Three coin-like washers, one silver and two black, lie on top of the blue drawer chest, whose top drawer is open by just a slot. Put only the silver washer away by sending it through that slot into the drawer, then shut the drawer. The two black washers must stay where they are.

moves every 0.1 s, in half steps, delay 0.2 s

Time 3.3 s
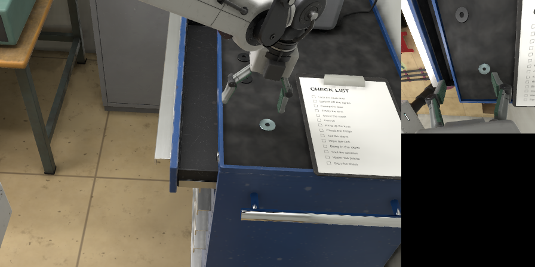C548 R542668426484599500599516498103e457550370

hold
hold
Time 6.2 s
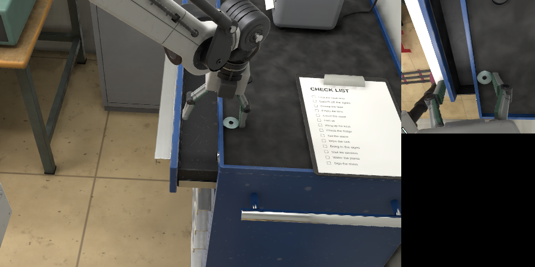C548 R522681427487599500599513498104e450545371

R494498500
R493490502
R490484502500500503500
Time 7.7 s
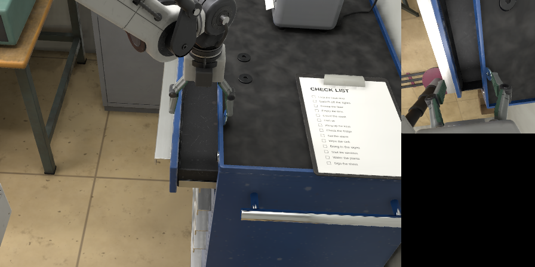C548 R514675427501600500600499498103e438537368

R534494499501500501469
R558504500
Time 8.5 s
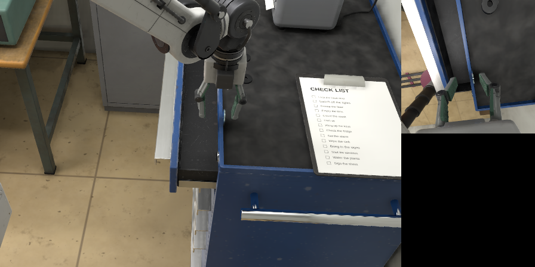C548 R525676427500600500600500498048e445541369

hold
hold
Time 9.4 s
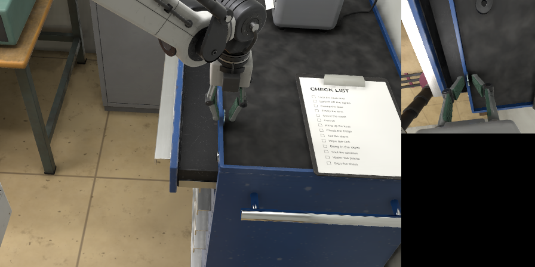C548 R527677427500600500600500498014e447542370

hold
hold
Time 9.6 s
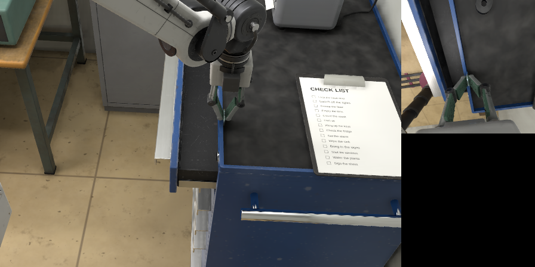C548 R527677427500600500600500498003e447542370

hold
R500490500
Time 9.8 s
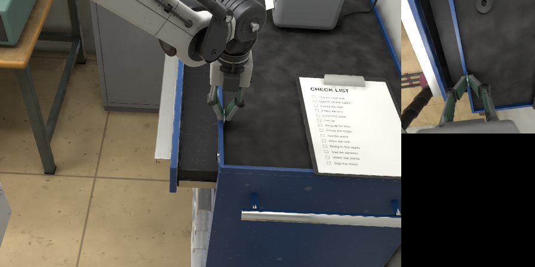C548 R527677427500600500600500498002e447543370

R500480500
R492468500
R480466501
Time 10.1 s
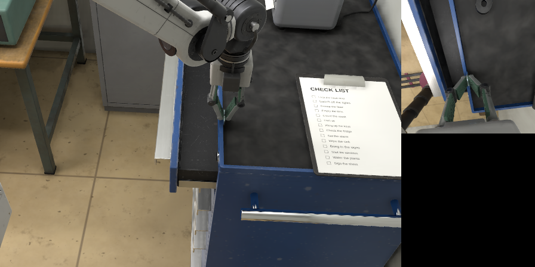C548 R527676427500600500600500498002e446542369

R458476501
R438490502
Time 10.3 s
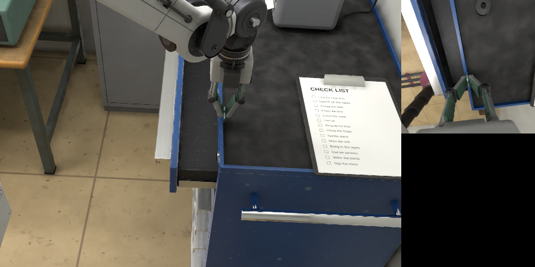C548 R526673427500600500600500498002e444541368

R431514500
R439530500
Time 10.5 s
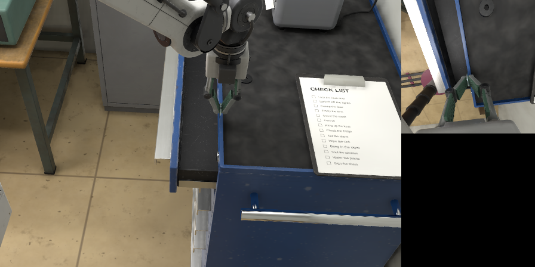C548 R524672427500600500600500498002e443540368

R459530500
hold
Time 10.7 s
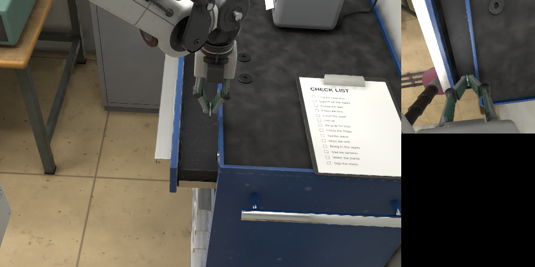C548 R518673427500600500600500498002e440538367

R492508500
hold
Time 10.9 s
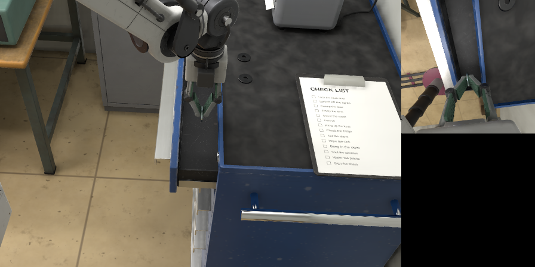C548 R515675427500600500600500498002e439538368

hold
hold
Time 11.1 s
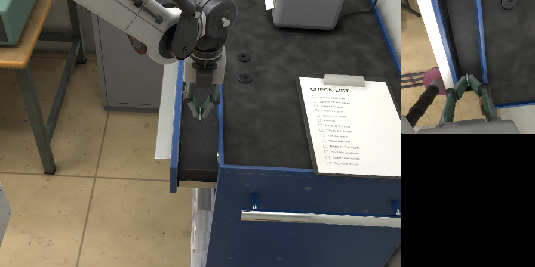C548 R514676427500600500600500498002e439538368

R500510500500500497500
R500522500498500493500
R501546499500500486500
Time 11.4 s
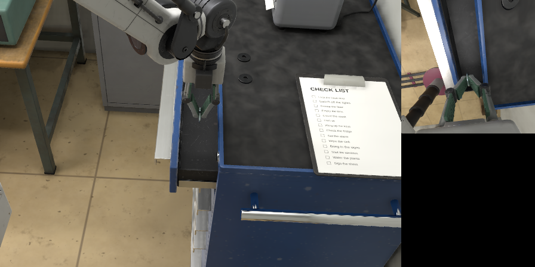C548 R514676427500600500600500498002e440538368

R503568500498500479500
R504586498499500472500
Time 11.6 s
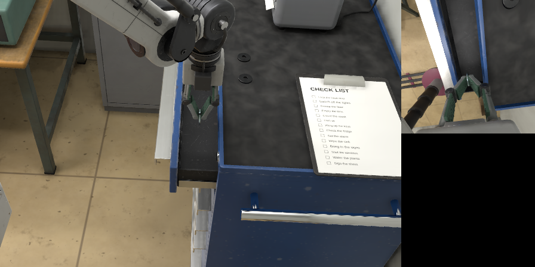C548 R514678427502600500600498498002e440538369

R506596500498500470500
R508598500
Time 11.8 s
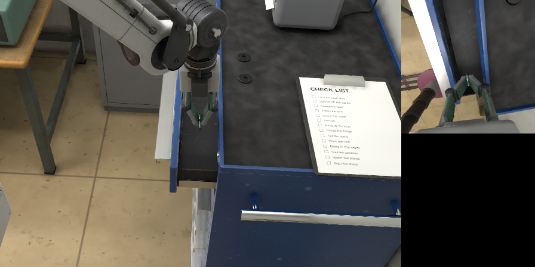C548 R515685427509600500600491498002e442541372

R511592500498500487500
R511576500
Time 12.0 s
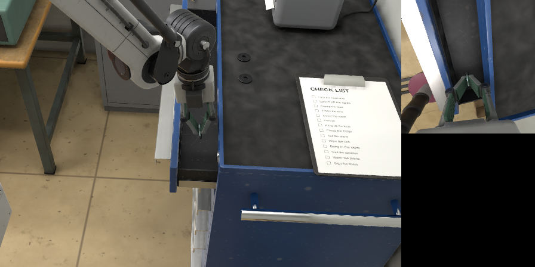C548 R515691427515599500599485498002e443542373

R508556500500500497510
R504532498500500500503
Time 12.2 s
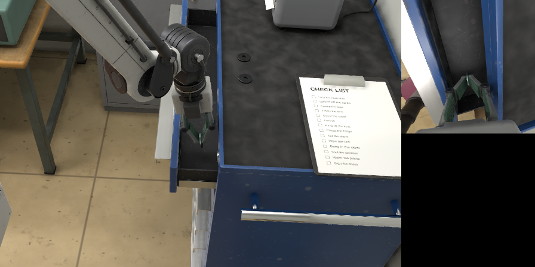C548 R516699427519598499598481498002e448548379

R500514500500500503500
R494498500500502517500
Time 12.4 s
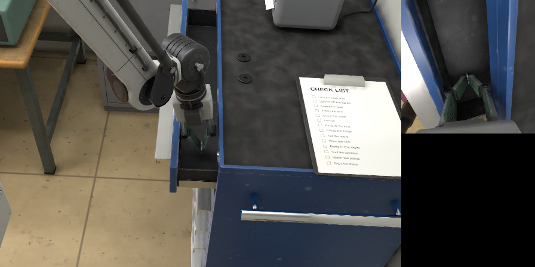C548 R517703427519598499598481498013e450550380

R487482502501502528500
R486454500501500528500
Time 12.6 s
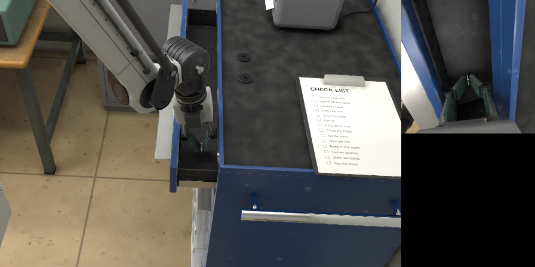C548 R516703427518598499598482498008e450550380

R489424500
R484402499500500506500
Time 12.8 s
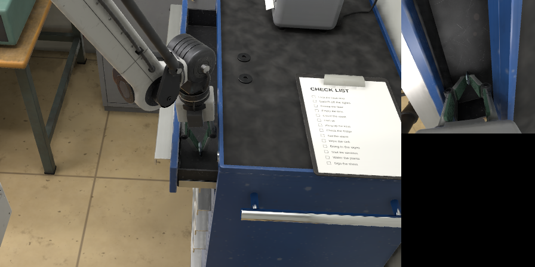C548 R515701427509600499600491498008e451550379

R482398499501500496500
R483424500
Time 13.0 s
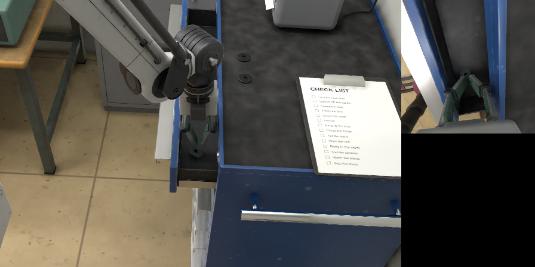C548 R515696427506600499600494498008e449548378

R489456500500500494500
hold
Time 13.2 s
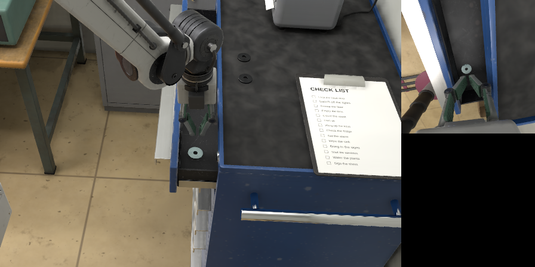C548 R513686427507600500600493498008e442541372

hold
R500498500
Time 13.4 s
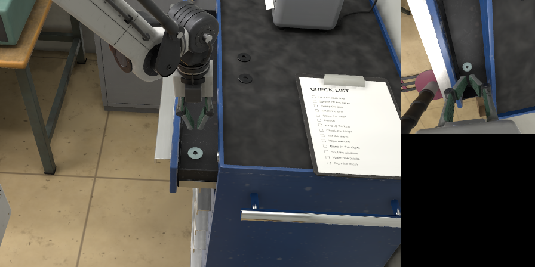C548 R512685427508600499600492498008e441540372

hold
R499500501
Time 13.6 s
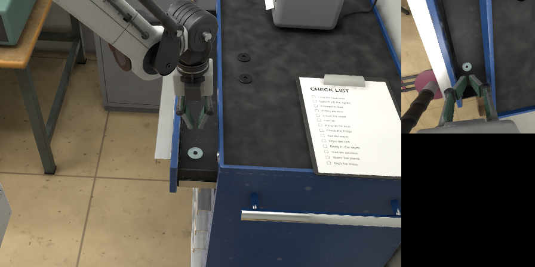C548 R512684427509600499600491498008e440540371

R486500500
R466498501500500503492
R434496500500500506500
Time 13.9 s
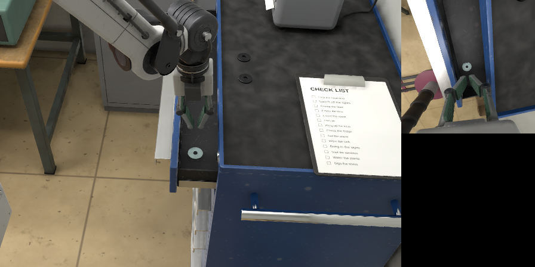C548 R512684427509600499600491498008e440540371

R401494503502500507500
R376496503500500506500
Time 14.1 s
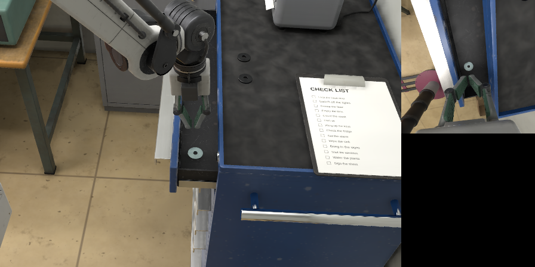C548 R510684427508600499600492498002e440539371

R366502502
R385522502
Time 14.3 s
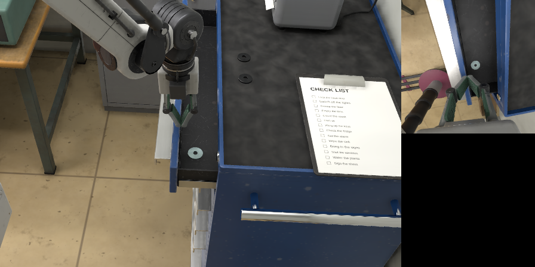C548 R500684427506600500600494498000e435537370

R415544499
R456558500
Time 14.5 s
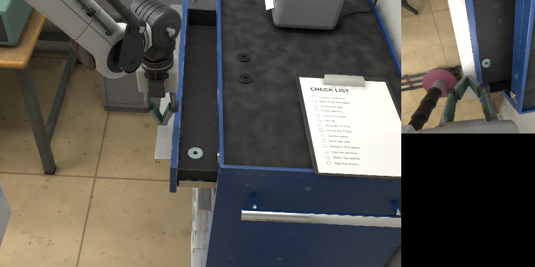C548 R492684428506600500600494498000e432536370

R489560500
R516544501
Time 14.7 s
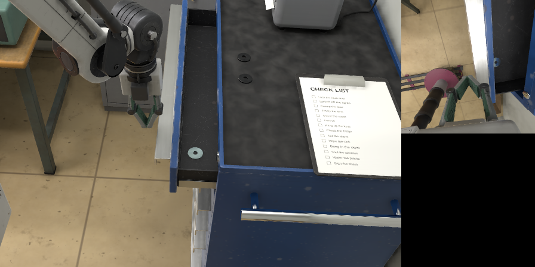C548 R484689428506600499600494498000e430536373

R534526499
R549512497
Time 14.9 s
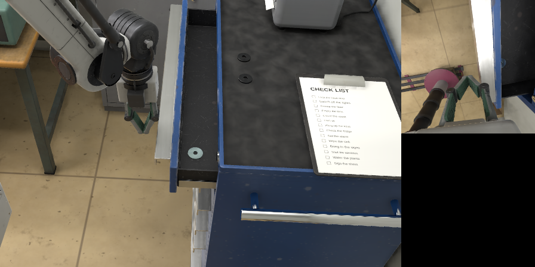C548 R484692428506600499600494498000e432537374

R564504497
R576502498
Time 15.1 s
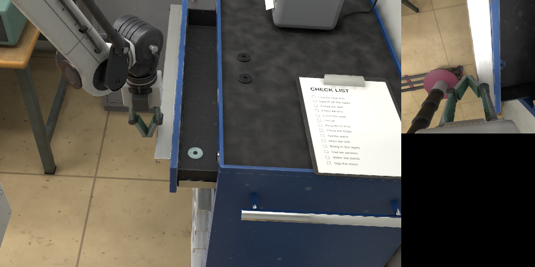C548 R487694428505600499600495498000e434539376

R586504499
R589504499
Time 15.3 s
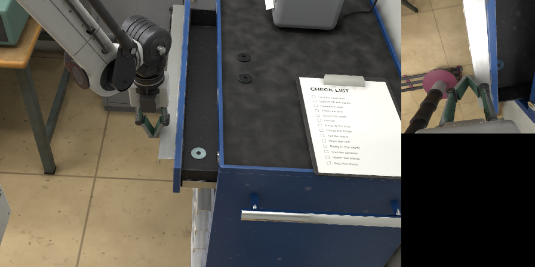C548 R493694427505600499600495498000e438541376

R588504498
R576504498
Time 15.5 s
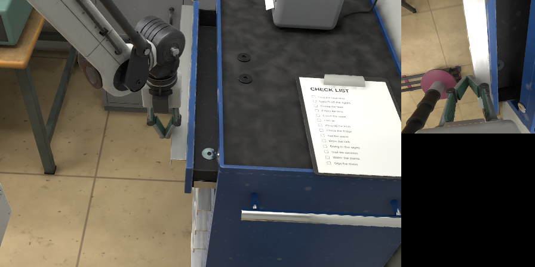C548 R499694427505600499600495498000e441542376

R562504498
R547504497
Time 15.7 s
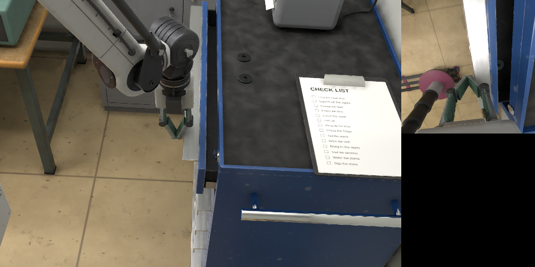C548 R504694427505600499600495498000e442543376

R537504499
hold
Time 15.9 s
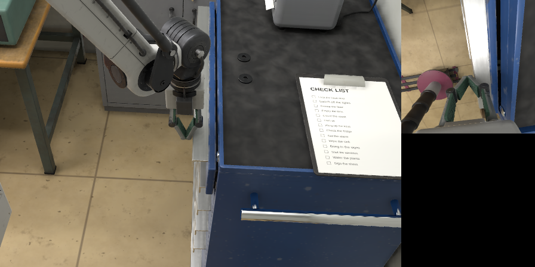C548 R508694427505600499600495498000e444544376

R511504500
hold
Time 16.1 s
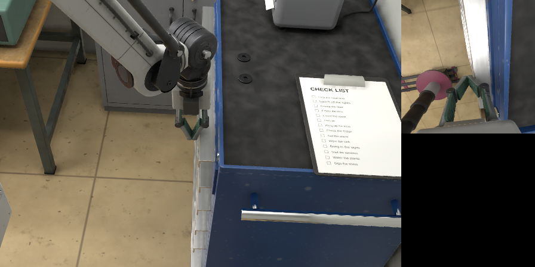C548 R511694427505600499600495498000e446545376

hold
R493494502
